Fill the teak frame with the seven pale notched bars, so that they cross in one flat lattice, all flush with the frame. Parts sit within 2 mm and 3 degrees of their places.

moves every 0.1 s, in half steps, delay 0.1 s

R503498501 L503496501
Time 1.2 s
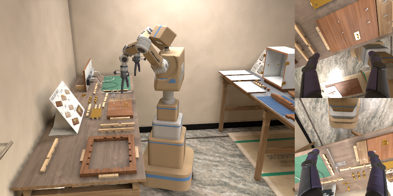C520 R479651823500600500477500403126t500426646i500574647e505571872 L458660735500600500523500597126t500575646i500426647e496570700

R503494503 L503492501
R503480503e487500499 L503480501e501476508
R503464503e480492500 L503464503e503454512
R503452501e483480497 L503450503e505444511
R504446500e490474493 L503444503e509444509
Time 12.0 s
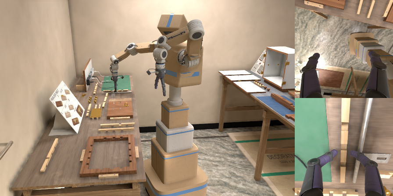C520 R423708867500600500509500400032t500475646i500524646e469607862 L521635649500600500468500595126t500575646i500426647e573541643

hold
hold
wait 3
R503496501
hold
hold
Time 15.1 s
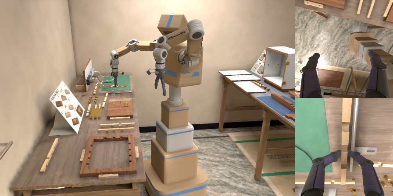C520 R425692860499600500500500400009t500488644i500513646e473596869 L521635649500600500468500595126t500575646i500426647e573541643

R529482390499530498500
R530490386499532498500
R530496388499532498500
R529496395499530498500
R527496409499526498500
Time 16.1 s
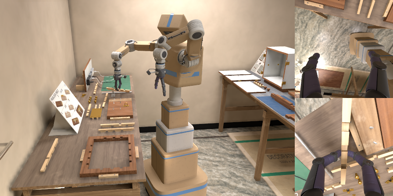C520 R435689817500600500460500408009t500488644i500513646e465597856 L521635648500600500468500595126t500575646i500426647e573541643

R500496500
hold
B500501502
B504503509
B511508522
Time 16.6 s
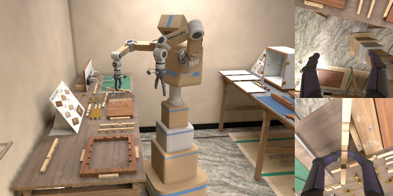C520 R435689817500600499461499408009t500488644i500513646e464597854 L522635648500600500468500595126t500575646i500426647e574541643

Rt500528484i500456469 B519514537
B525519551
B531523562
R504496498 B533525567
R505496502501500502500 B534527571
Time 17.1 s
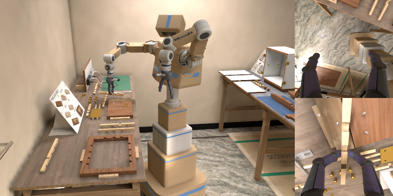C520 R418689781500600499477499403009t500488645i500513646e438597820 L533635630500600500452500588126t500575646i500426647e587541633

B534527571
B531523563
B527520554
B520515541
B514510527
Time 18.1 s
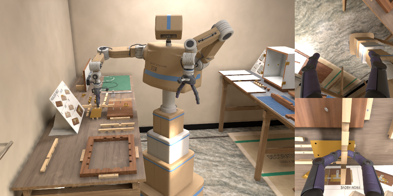C520 R406689716500600499508499400009t500488645i500513646e414597759 L561634607500600500428500569126t500575646i500426647e610541624

B527520559
B532523568
B534525574
B534525575
B533524572
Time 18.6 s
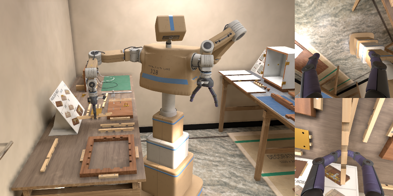C520 R410689663500600500531500405009t500488645i500513646e407597707 L586635593500600500413500550126t500575646i500426647e631541624

B532524570
B528521562
B523517550
B517512537
B511507523
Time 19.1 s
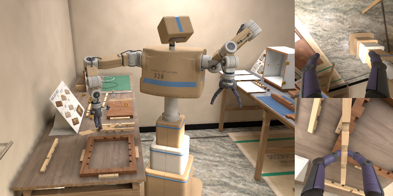C520 R425689617500600500551500414009t500488645i500513646e412597662 L613635588500600500404500530126t500575646i500426647e648541628

hold
hold
hold
hold
hold
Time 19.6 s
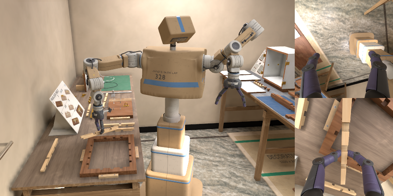C520 R427689613500600499554499416009t500488645i500513646e412597659 L615635589500600500404500527126t500575646i500426647e649541628

R508498490500506500500
R518498477500514500500
R532498455500524500500e536492449
R546498436500534500500
R554502421498542501500
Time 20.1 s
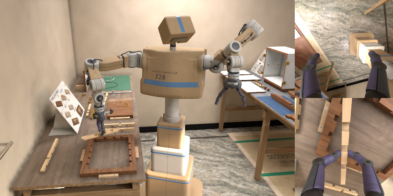C520 R432689605500600500542500409009t500488645i500513646e419596649 L615635588500600500404500527126t500575646i500426647e649541628

R559514416496546500500
R552532426493540499500
R537544446494530501500
R520544471496518500500
R506534493
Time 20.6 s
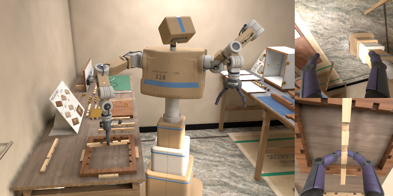C520 R445697586500600497509497400009t500488645i500513646e435604636 L616635588500600500404500527126t500575646i500426647e649541628

R499518503
hold
hold
hold
hold
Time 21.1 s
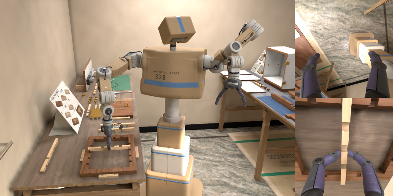C520 R445700586500600496508496400009t500488645i500513646e435606636 L616635588500600500404500527126t500575646i500426647e649541628

hold
R497498503
hold
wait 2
R505500506496498502500i500456468
R508502507492498501500
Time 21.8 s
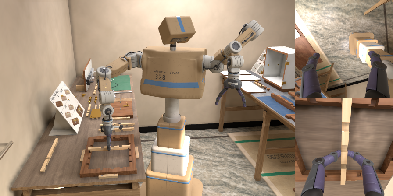C520 R445701586500600495509495400009t500488645i500513646e434606636 L616635588500600500404500527126t500575646i500426647e649541628

R505502506
R500504504
R499508503
R499510503
R501508502
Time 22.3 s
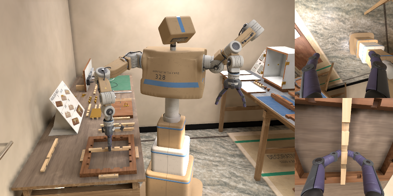C520 R445703586500600493509493401009t500488645i500513646e433608638 L615635588500600500404500527126t500575646i500426647e649541628

R503508501
R503506501
R501504502
R496500502
R495498502
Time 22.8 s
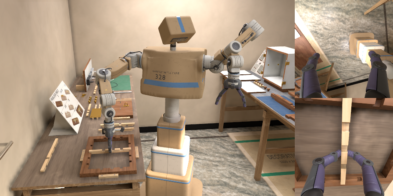C520 R445705586500600493509493401009t500488645i500513646e434609637 L616635588500600500404500527126t500575646i500426647e649541628

R496498506
R499500507
R502500505
R502500505
R504502505502500499500
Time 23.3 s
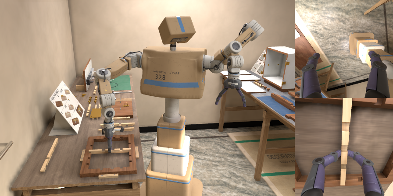C520 R445706586500600493509493401009t500488645i500513646e434609638 L616635588500600500404500527126t500575646i500426647e649541628

R503502503
R502502499504500500500
R502502499504500500500
R500502500503500501500
R499504503503500501500
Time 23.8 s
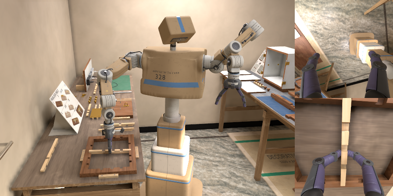C520 R445707586500600496508496400009t500488645i500513646e437610635 L615635588500600500404500527126t500575646i500426647e649541628

hold
R500500504
R500500504
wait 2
Rt500515493i500474487
R500496504t500500501i500499500
Rt500498500i500502500
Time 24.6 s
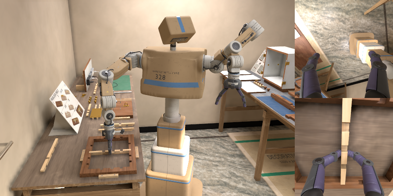C520 R445707586499600497508497400009t500487645i500514646e438611635 L616635588500600500404500527126t500575646i500426647e649541628

Rt500497500i500502500
R499498503
hold
hold
R500486504t500499500i500502500
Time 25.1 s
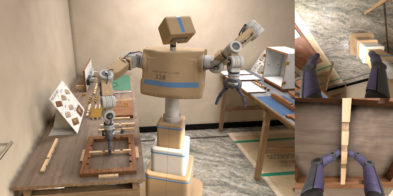C520 R445707586499600497508497400015t500484645i500516646e438611635 L616635588500600500404500527126t500575646i500426647e649541628

R498470505500498500500
R494446511500494500500
R486430522500486500500t500499500e464448518
R467436548502468499500t500498500i500501500
R449452571502450499500t500497500
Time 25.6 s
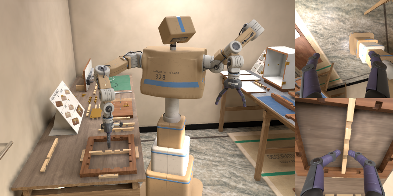C520 R442694591499600496521497402019t500482645i500518646e429601640 L616635588500600500404500527126t500575646i500426647e649540628

R438474585502442499500i500501500
R435486589502438499500t500498501i500501500
R436494591504436498500
R437498590504436498500
R437498588503438501500
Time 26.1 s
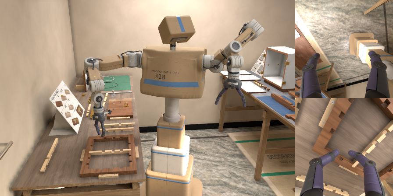C520 R425691614501600498570497428023t500479646i500520646e411596661 L615635588500600500404500527126t500575646i500426647e649540628

R435498589501438502500
R436496591501436502500
R437498590503436501500
R437498588503436501500
R438498587501438502500
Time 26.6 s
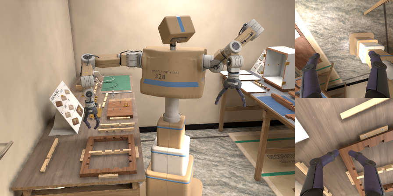C520 R408691637501600499598499479023t500479646i500520646e403595684 L615635588500600500404500527126t500575646i500426647e649540628

R438498587501438502500
R438498587501436502500
R444496580501442502500
R450496573501448502500
R462496552501462502500
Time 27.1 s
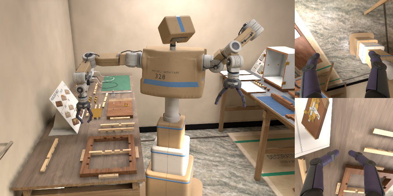C520 R392691659501600500595499532023t500479646i500520646e403596705 L615635588500600500404500527126t500575646i500426647e649540628

R479498531501476502500
R491498515
hold
hold
hold
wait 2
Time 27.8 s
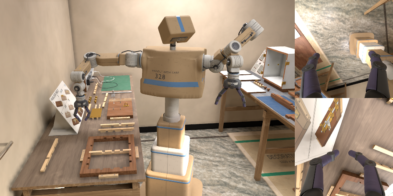C520 R389691663500600500591500542023t500479646i500520646e403597708 L615635588500600500404500527126t500575646i500426647e649540628

R504496498
hold
hold
hold
B498500500
B492497498
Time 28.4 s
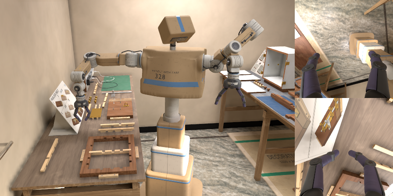C520 R389691663500600500591500541023t500479646i500520646e403597708 L615635588500600500404500527126t500575646i500426647e649540628

B483494494
R501496506 B473491491
B464488488
B455486485
B448484482
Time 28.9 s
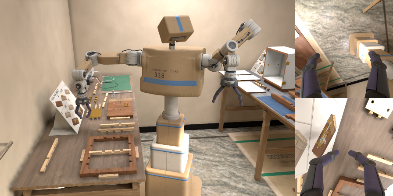C520 R388691682500600500592500539023t500479646i500520646e404597731 L612635600500600500405500530126t500575646i500426647e647540641

B443482481
B438481479
B435480478
B435479478
B433479478
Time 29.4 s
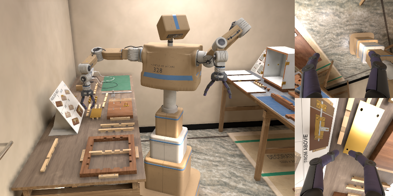C520 R388691727500600500595500532023t500479646i500520646e408597775 L605635629500600500407500537126t500575646i500426647e642540668

B434480478
B437480478
B443482480
B448484483
B453485485
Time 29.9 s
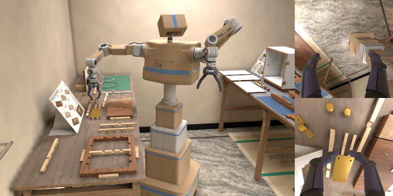C520 R392691774500600500597500524023t500479646i500520646e415597819 L600635659500600500410500544126t500575646i500426647e640541693

B462488487
B470490489
B480493493
B490496497
B493497497
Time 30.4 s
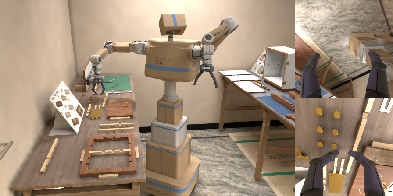C520 R395691797500600500598500520023t500479646i500520646e418597838 L599635675500600500412500548126t500575646i500426647e640541705

B485494493
B472488488
B461483483
B452479479
B450478478
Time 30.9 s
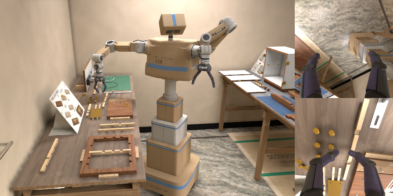C520 R397691818500600500599500516023t500479646i500520646e424597863 L596635687500600500414500551126t500575646i500426647e639540719

B452479478
B460482482
B470486486
B484493493
hold
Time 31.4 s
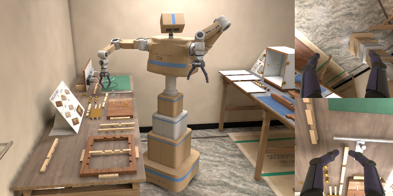C520 R402691851500600500600500510023t500479646i500520646e430597889 L592635708500600500418500557126t500575646i500426647e636541733

hold
hold
hold
hold
hold
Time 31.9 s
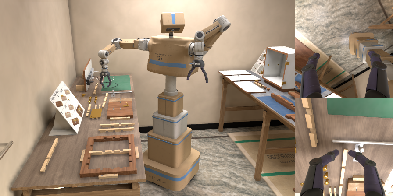C520 R402691851500600500600500510023t500479646i500520646e430597889 L591635707500600500418500557126t500575646i500426647e636540734

hold
hold
R493496510
R484496523499500503500
R468496541499500512500
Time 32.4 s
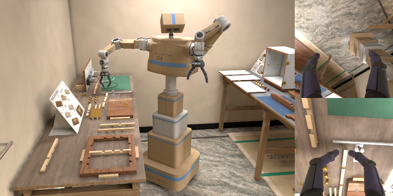C520 R401691852500600500600500510023t500479646i500520646e430597890 L592635707500600500418500557126t500575646i500426647e636540734

R451498557498500521500
R440498571498502529500
R432496577497502537500
R431496580497500537500
R430498578497500532500e539514542
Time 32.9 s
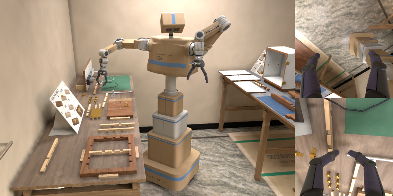C520 R385691869478597498597522509023t500479646i500520646e439599902 L592635708500600500418500557126t500575646i500426647e636540734

R434500574498500521500
R442504561
R464512538500500504500
R488518512
R502512504
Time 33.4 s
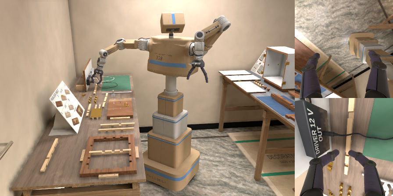C520 R371694884467594497594534508023t500479646i500520646e439600902 L591635707500600500418500557126t500575646i500426647e636541734

hold
hold
hold
R502498499
hold
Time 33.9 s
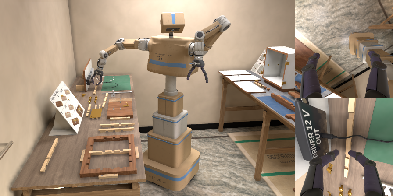C520 R371695884466594497594534508023t500479646i500520646e439600902 L592635708500600500418500557126t500575646i500426647e636541734

R504504500501500502500
R504516500501500506500
R503530501499500507500e488494488
R503544501e473494470
R503548501e472500462
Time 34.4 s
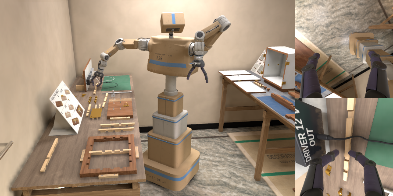C520 R371702884463593497593537508023t500479646i500520646e437599899 L592635708500600500418500557126t500575646i500426647e636540734

R502540499e475506465
R504524498
hold
Ri500503502
Ri500504502
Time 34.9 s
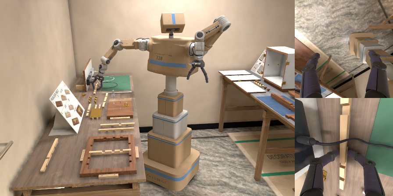C520 R371708884463593497592537508020t500479646i500517645e433600894 L592635708500600500418500557126t500575646i500426647e636540734

Ri500505502
Rt500505500i500499502
Ri500498502
Rt500505500i500498501
Rt500501499i500501500
Rt500513494i500484493
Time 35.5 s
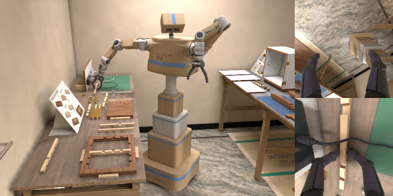C520 R371708884463593497592537508015t500483647i500515646e433600894 L592635707500600500418500557126t500575646i500426647e636540734

Rt500525487i500468481
R501498502t500532482i500457471
Rt500529483
Ri500458471
hold
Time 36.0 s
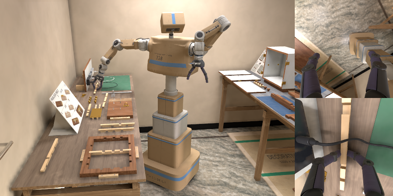C520 R371708884463593497592537508009t500487644i500513645e433600894 L592635707500600500418500557126t500575646i500426647e636540734

hold
R504488489
R505482476
R505476458
R504476446
R501474438500500496500
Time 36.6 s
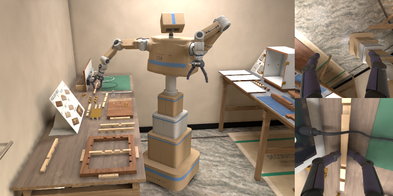C520 R371705878463593497592537508009t500487644i500513645e433599895 L591635708500600500418500557126t500575646i500426647e636540734

R496472438501500488500
R493472440503500481500
R490472439504500479500e469506431
R495480436502500475500
R505492438503502472500
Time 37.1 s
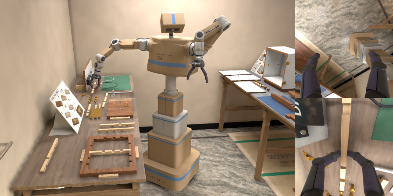C520 R369699861476597498597524509009t500487644i500513645e426600881 L591635707500600500418500557126t500575646i500426647e636540734

R503492435504500474500
R505492434505500476500
R507482438502500479500
R513470441502500486500
R536458444501502493500
